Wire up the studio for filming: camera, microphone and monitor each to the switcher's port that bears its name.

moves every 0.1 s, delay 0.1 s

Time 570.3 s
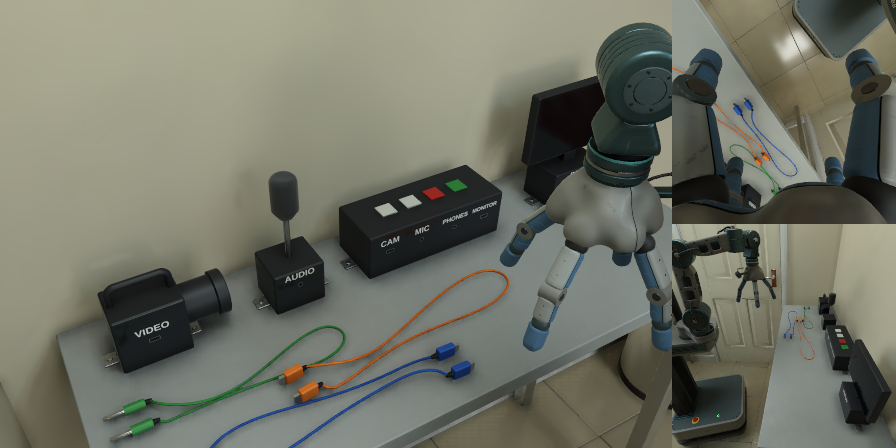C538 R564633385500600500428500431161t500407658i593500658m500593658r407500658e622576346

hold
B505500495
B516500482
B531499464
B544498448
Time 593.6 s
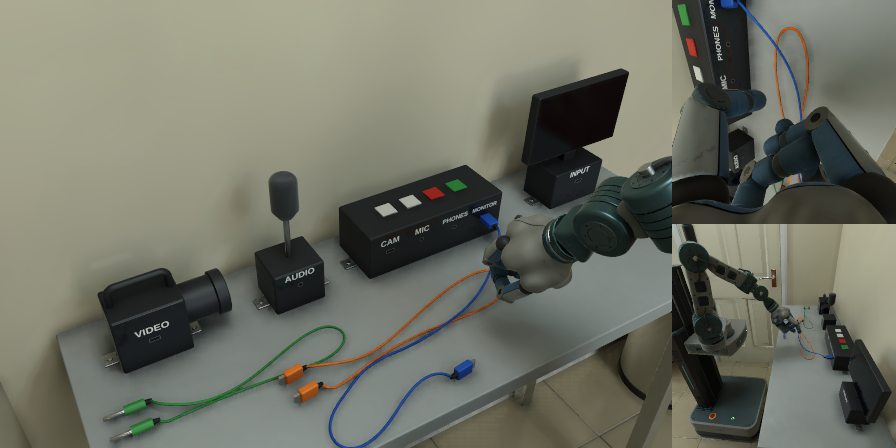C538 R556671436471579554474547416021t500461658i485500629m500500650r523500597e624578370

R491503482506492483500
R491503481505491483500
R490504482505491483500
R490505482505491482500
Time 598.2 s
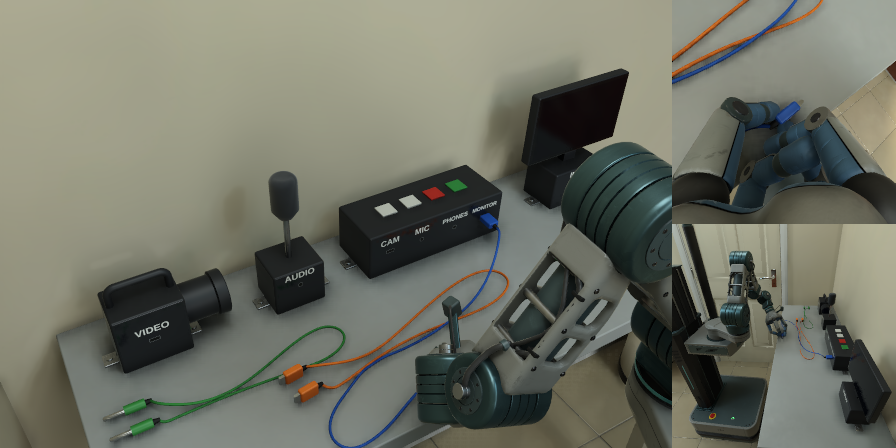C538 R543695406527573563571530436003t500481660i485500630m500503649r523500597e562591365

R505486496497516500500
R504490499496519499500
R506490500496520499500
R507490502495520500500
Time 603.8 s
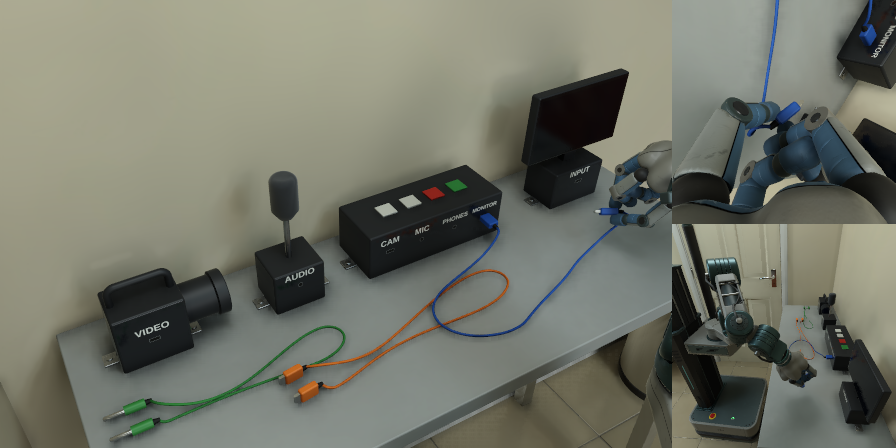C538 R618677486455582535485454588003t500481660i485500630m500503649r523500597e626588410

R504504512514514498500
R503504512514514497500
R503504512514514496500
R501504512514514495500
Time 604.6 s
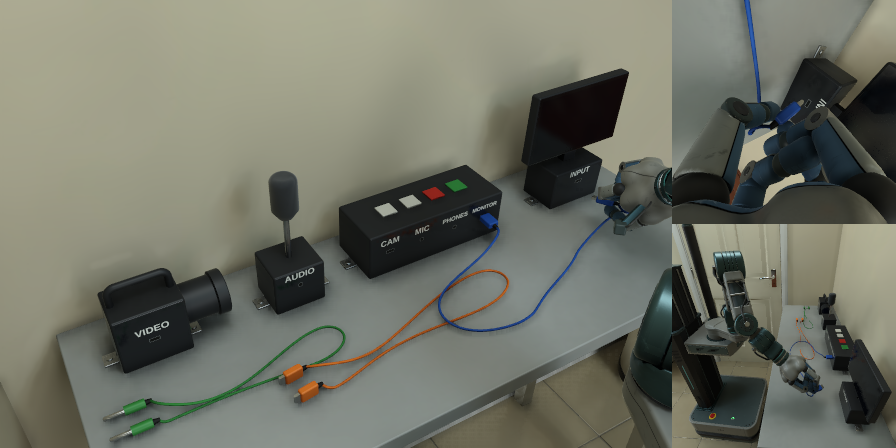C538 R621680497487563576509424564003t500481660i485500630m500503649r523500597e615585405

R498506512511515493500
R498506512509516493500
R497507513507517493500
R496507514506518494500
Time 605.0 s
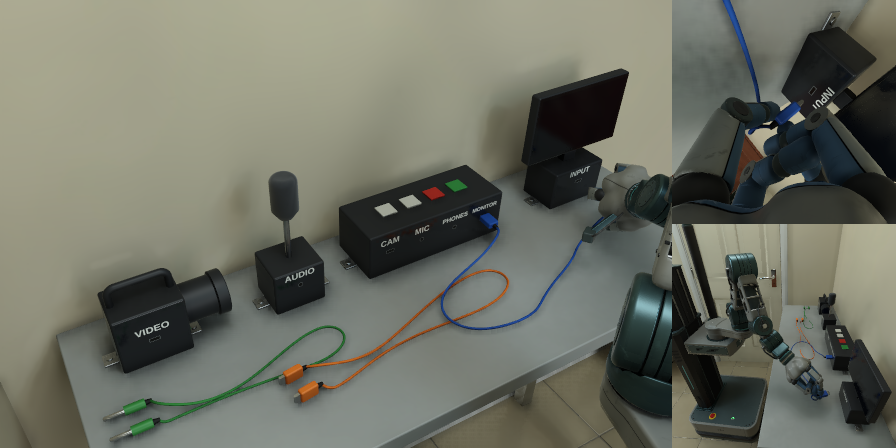C538 R622682502510551585514415550003t500481660i485500630m500503649r523500597e606587410

R495506513505518495500
R496502508503512497500
hold
R502500501
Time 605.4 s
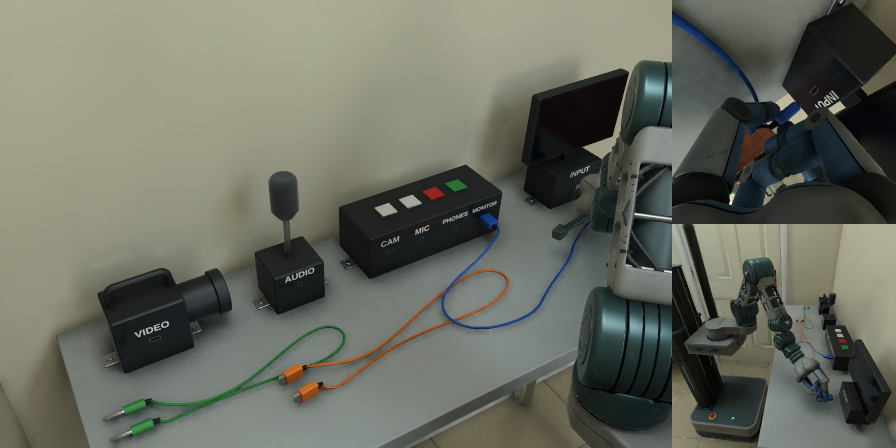C538 R621684506529545584517411542003t500481660i485500630m500503649r523500597e591592416

hold
hold
hold
hold
R499502503501504499500
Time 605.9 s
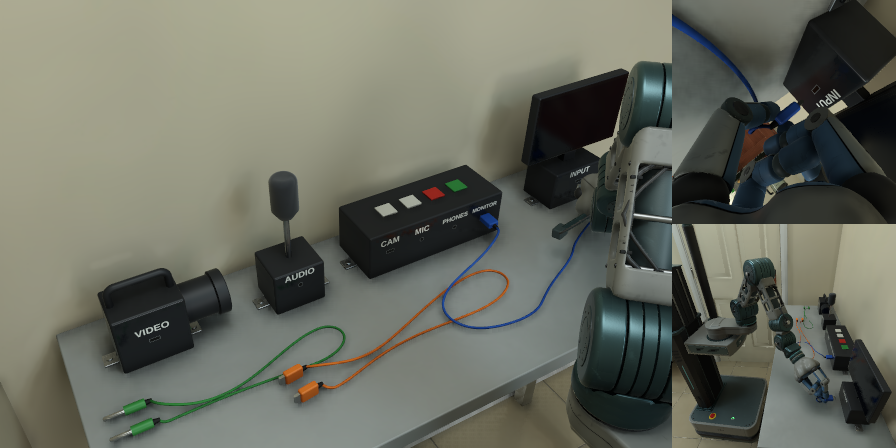C538 R621684506530546584518411542003t500481660i485500630m500503649r523500597e590593416

R499502505502507498500
hold
R500500501
hold
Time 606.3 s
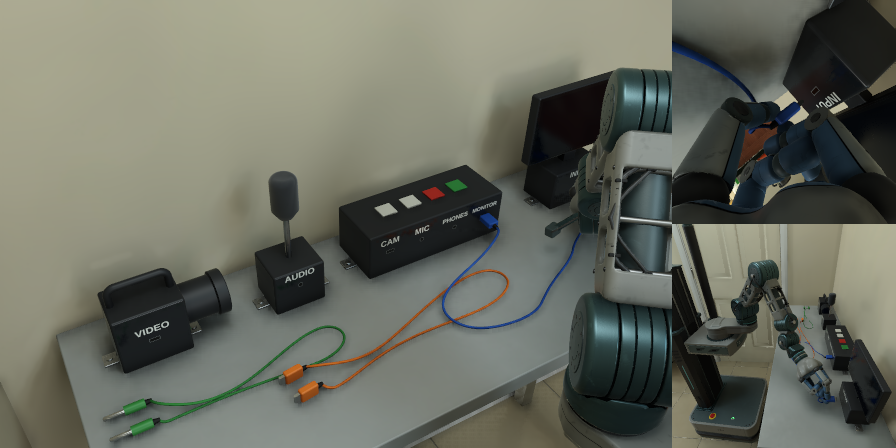C538 R620685508535544583518410540003t500481660i485500630m500503649r523500597e586595418

hold
hold
R495499507500501499500
R491499513500502498500
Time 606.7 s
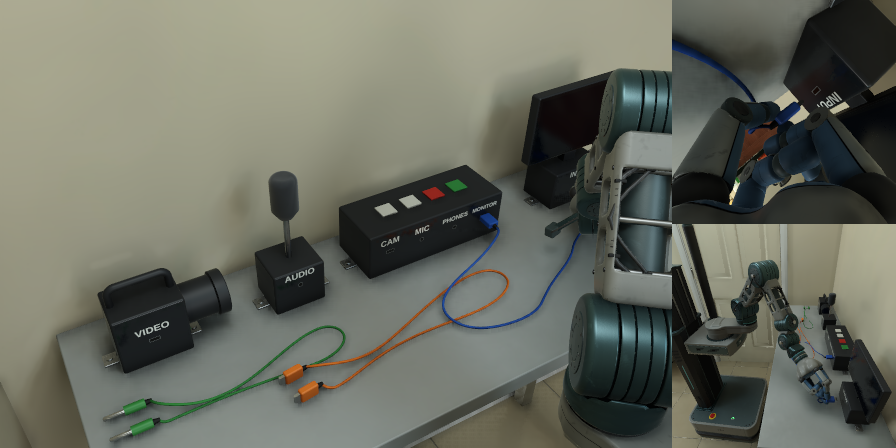C538 R621685508536544583519410539003t500481660i485500630m500503649r523500597e586595418

R489500513
R494500509
R496499507
R496500506
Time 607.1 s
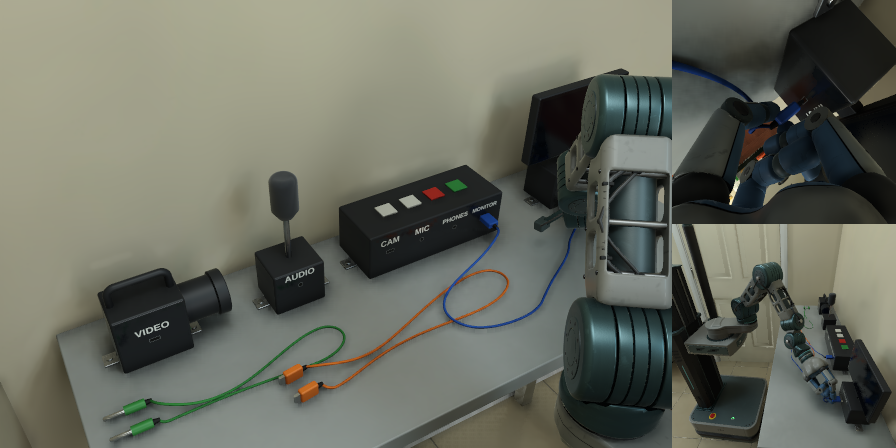C538 R618684513538543582518410539003t500481660i485500630m500503649r523500597e581598420

R495500506
R494499507
R494499506
hold
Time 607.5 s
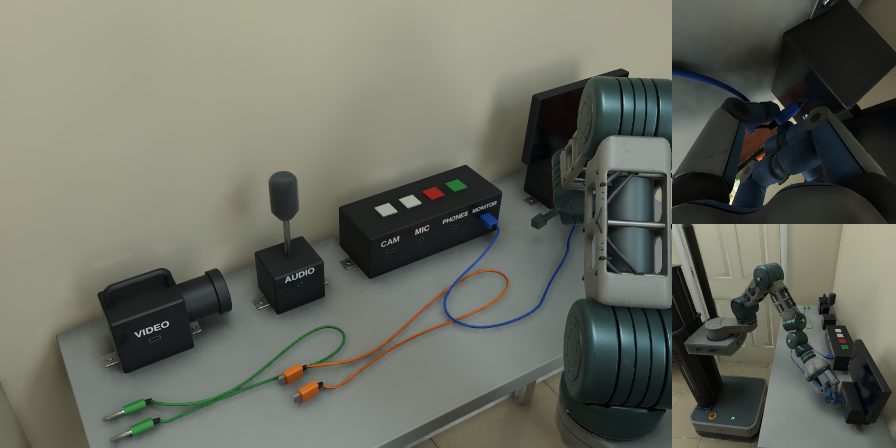C538 R617684514539543581518410539003t500480660i485500630m500503649r523500597e581599421

hold
R493499505
R492499506
R493499507
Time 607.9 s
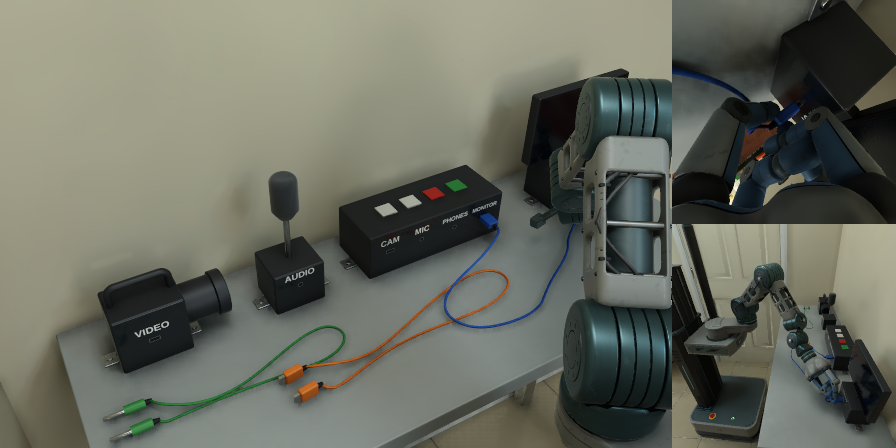C538 R617684514539543581518410540003t500480660i485500630m500502649r523500597e580599421

R495499509
R494499509
hold
R497500503
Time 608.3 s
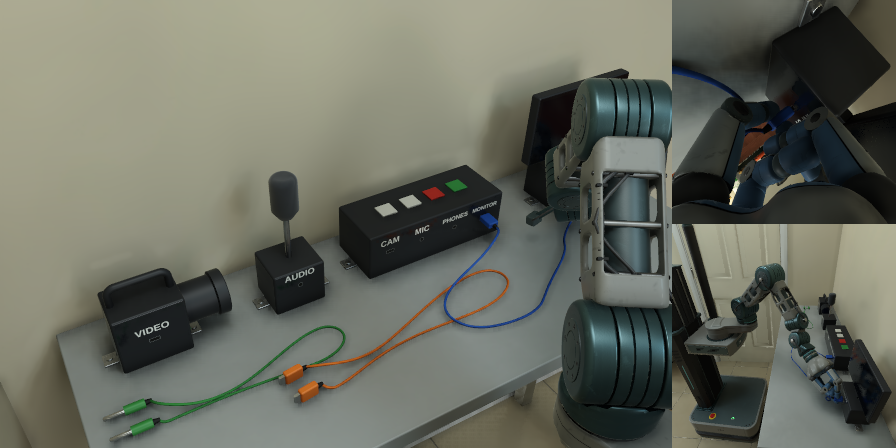C538 R615684516538543582518410540002t500480660i485500629m500501647r523500597e579599421

hold
Ri497500497m500491497
Rm500490498
Rm500491498
Rm500490497
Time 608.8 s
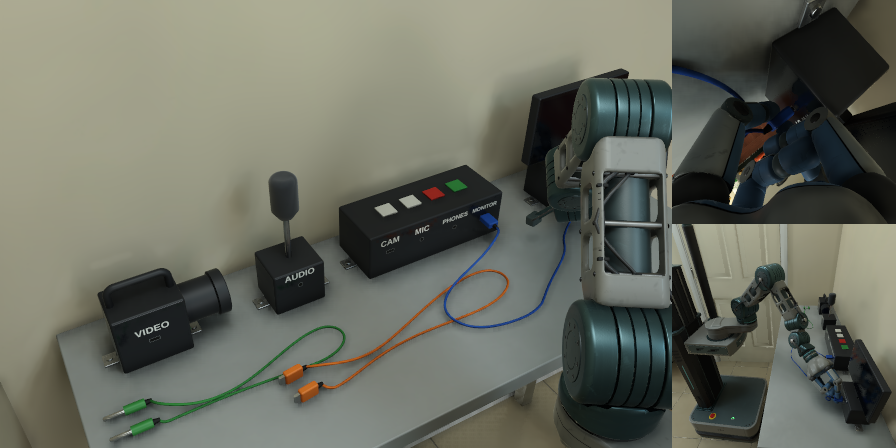C538 R615684516538543582518410540003t500480660i485500629m500502649r523500597e579599421

Ri498500498m500486493
R498500504
R498500505
R498500506
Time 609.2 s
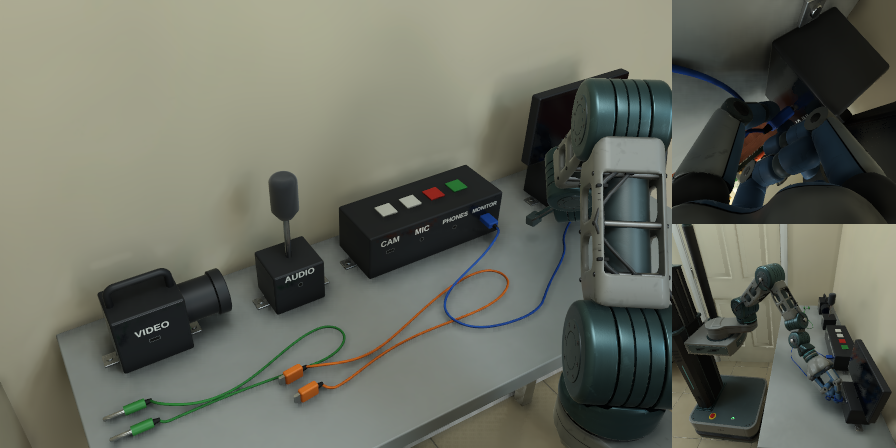C538 R615684516538543582518410539004t500480660i485500629m500503652r523500597e579599421

R498500507
R496500508
R495500508i496500496
R494500509i494500494
R494500510i492500492
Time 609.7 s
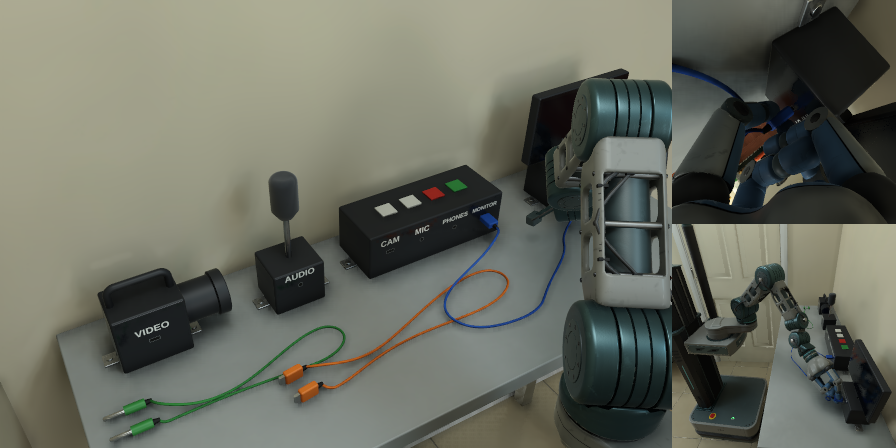C538 R615684516538543582517410540004t500480661i485500629m500502651r523500597e579599421

R495500512i491500491
R494500512i496500496
R492500512i499500499
hold
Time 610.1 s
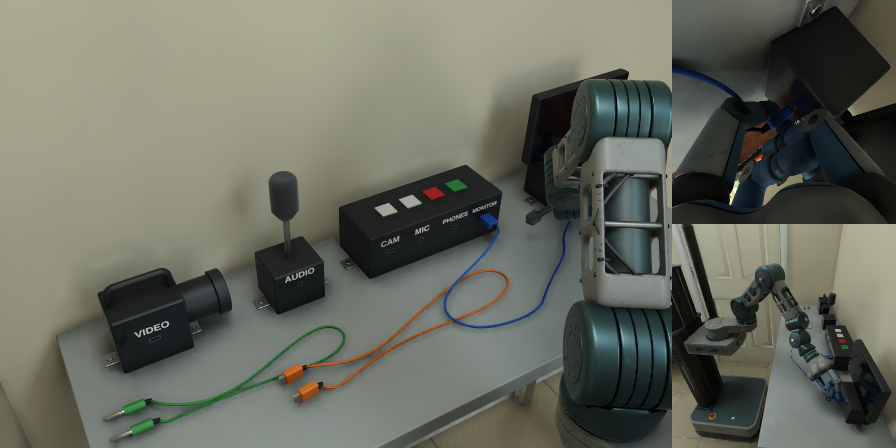C538 R615684516539544581517410540004t500479661i482500627m500502651r522500596e579600421

Ri500500499
hold
R491500512i500500498
Ri500500497
Ri499500497
R491500511
hold
R492500513
R493500514
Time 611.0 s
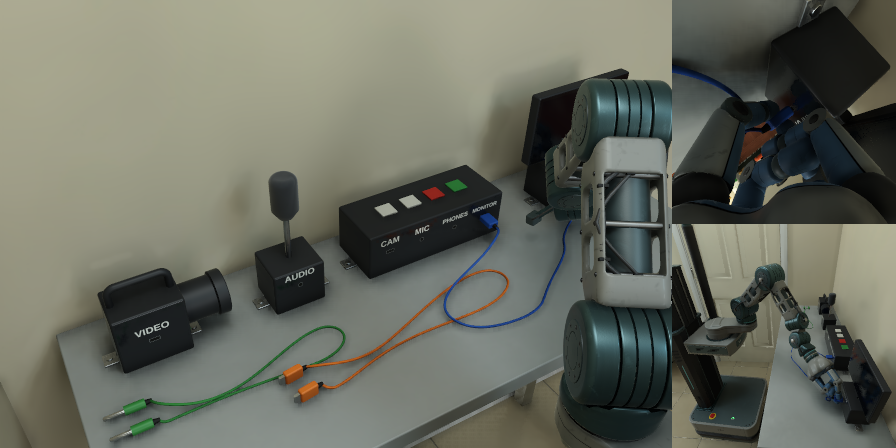C538 R615684516538544581517410540004t500479661i483500626m500502651r522500596e579600421

R492500515
R491500515
hold
hold
R490500514
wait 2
R492500516
R491500516
R490500516
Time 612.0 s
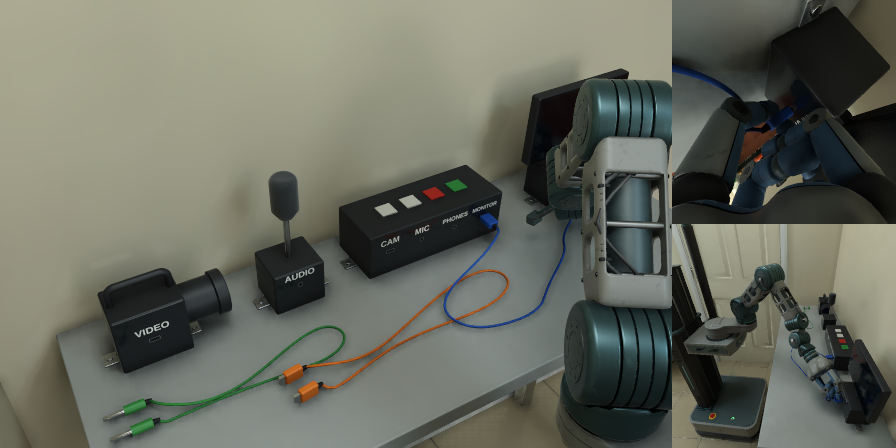C538 R615684516538544582517410540003t500479661i483500626m500502651r522500596e580600422

hold
hold
R489500515
hold
R490500516
R491500517
R490500517
R489500517
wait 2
R488500516
R488500515
R490500516
R491500517
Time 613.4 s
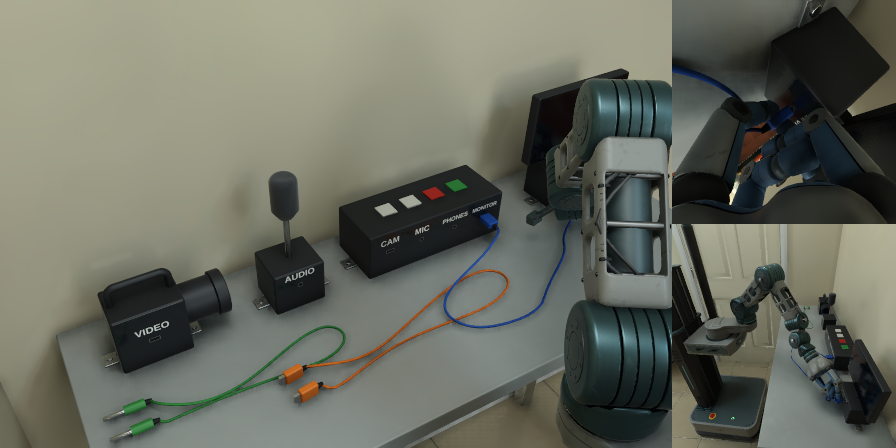C538 R615684516538544582517410540003t500479661i482500626m500502651r522500596e580600422

R490500517
R489500517
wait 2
R493501511
R498501505
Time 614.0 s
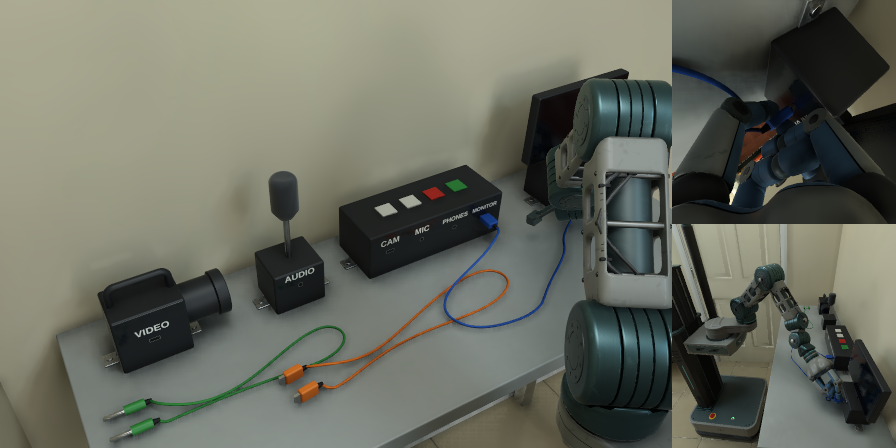C538 R615684516538543582517410540003t500479661i483500626m500502651r522500596e580600422

R498501504
Ri499500500
R497500505
R498500505i498500500
Ri496500499
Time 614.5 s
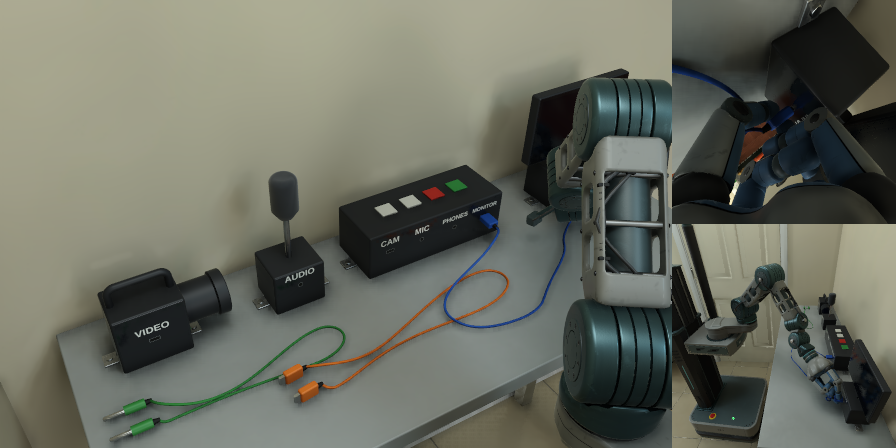C538 R615684516538543582517410539004t500479661i484500628m500502651r522500596e580599421

R498501505500497500500i495500497
R498501504500490500500i497500497
R498501504500485500500
R499501504500484501500
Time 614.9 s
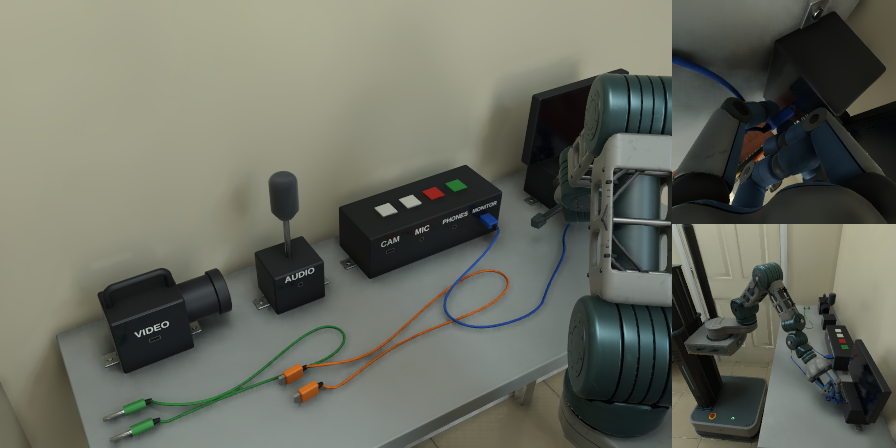C538 R615684516531543585514410541004t500479661i484500630m500502651r522500597e583598421

R497500504501487501500
R495500505
R493500506
R492500507500498500500
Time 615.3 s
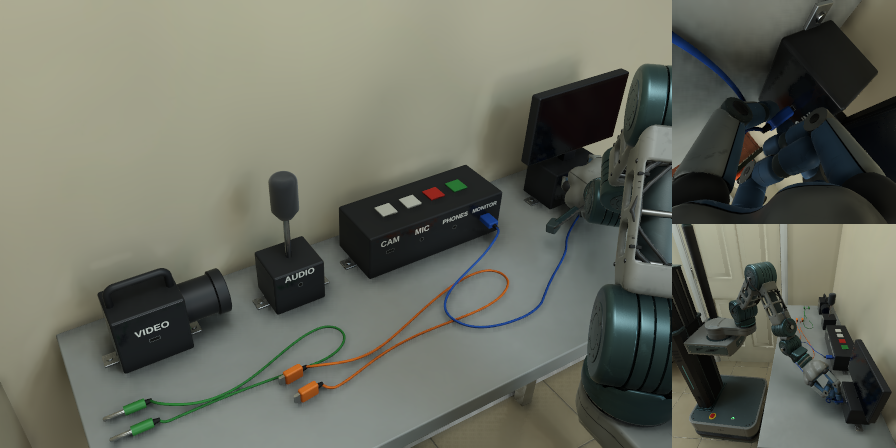C538 R616684516520543588509410542004t500479661i484500629m500502651r522500597e593596421

R492500507
R491500507
hold
hold
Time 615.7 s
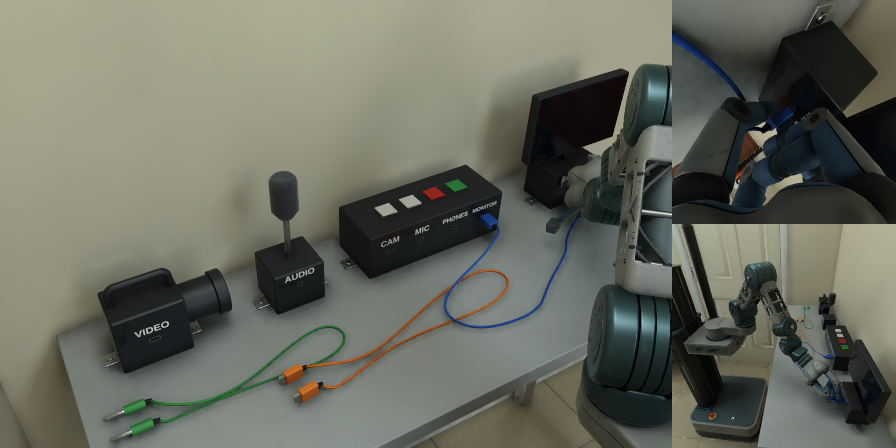C538 R616684516520543588508410543004t500479661i484500629m500502651r522500597e593596421

hold
R491501507
hold
R492501508
R493501509
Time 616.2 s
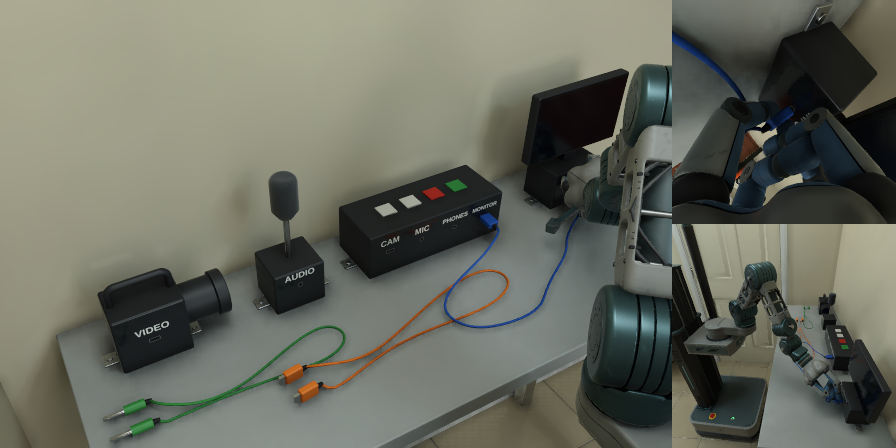C538 R616684516520543588508410543004t500479661i484500629m500502651r522500597e593596421

hold
R491501509
hold
hold
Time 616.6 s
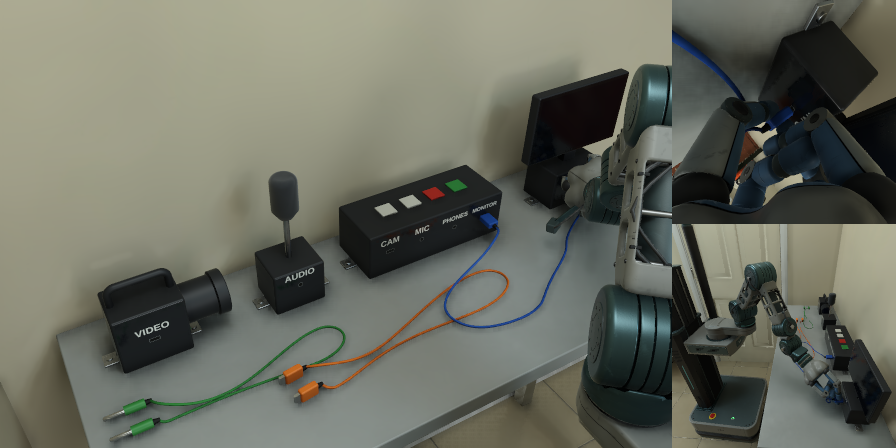C538 R616684517520543588508410543004t500479661i484500629m500502651r522500597e593596421

R491501505
R491502505
R491502506
R492502507
hold
R490502507
hold
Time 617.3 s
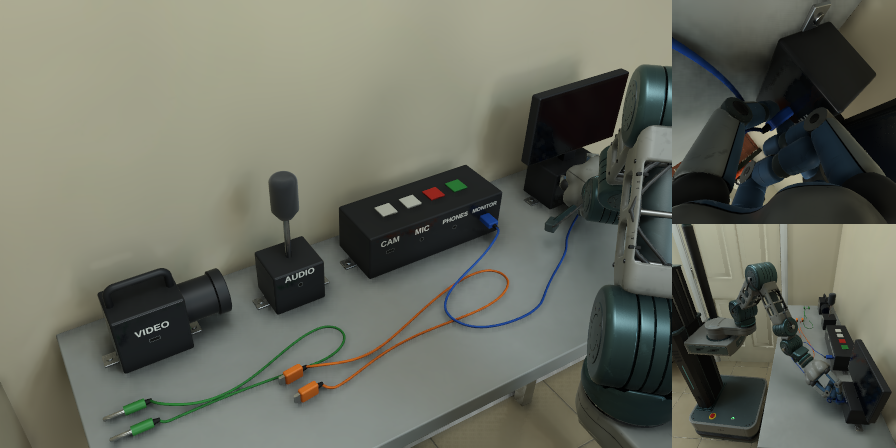C538 R615684517520543588508410543004t500479661i484500629m500502651r522500597e593596421

hold
R494501504
R497501502
R498501501
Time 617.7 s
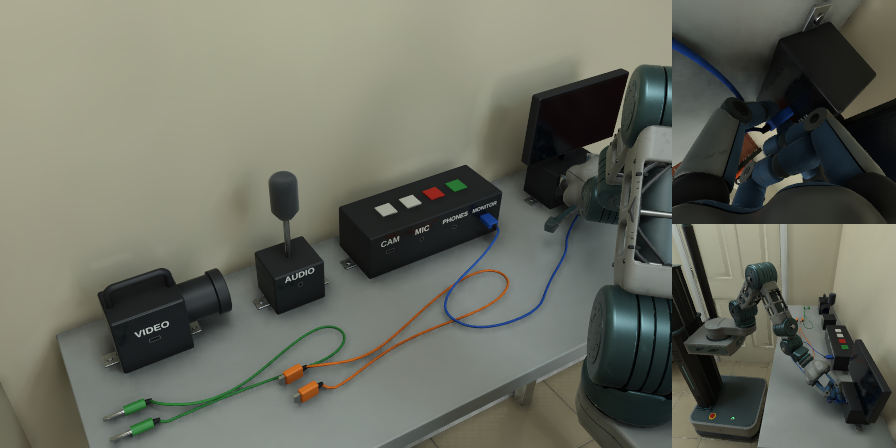C538 R615684517520543588508410543004t500479661i484500629m500502651r522500597e593596421

R499501500
R499501499
R499501499
R500501499
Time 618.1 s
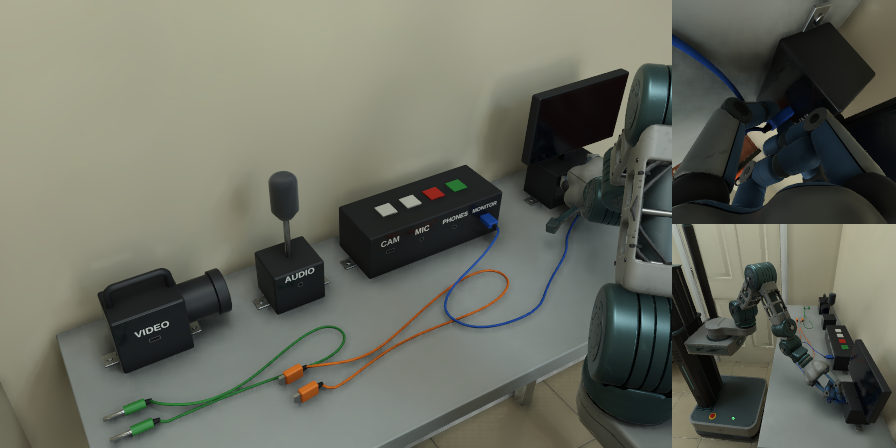C538 R615684517519543588508410542004t500480661i484500629m500503652r522500597e594596421

hold
R499499500
R499498501
R499498502
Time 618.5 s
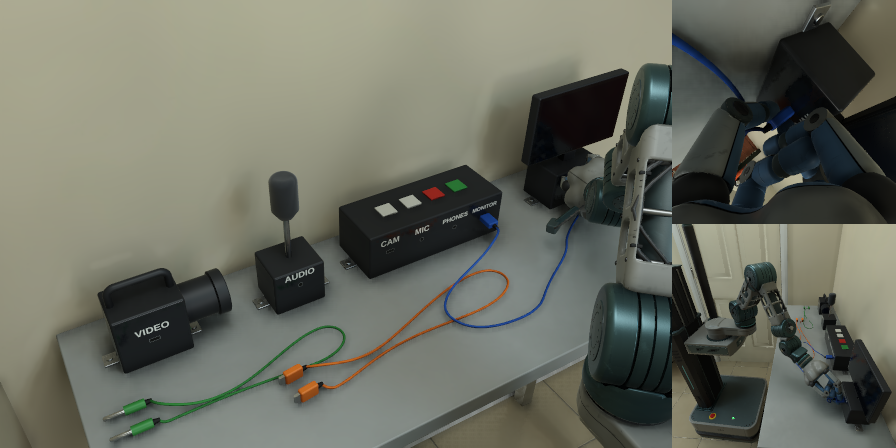C538 R615684517518543588508410542004t500480661i484500629m500503652r522500597e595596421

R499498501
R498498501
hold
hold
Rt500488499i498500498m500501500
